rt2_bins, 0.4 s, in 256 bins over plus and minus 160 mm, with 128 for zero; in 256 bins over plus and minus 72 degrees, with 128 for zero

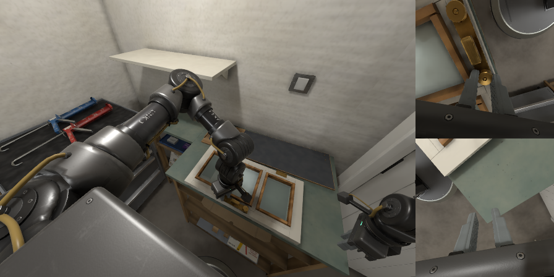R 404 -280 111, 0 0 -100, 92 -39 0, 22. L 386 102 49, 0 0 -100, -82 57 0, 19. Base. Head 29 43. Camera 123 40 624, 64 35 -68, 48 -88 0

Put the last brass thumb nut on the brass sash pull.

0 128 128 128 128 128 128 205 128 128 128 128 128 38 255 128 128 128 128 128
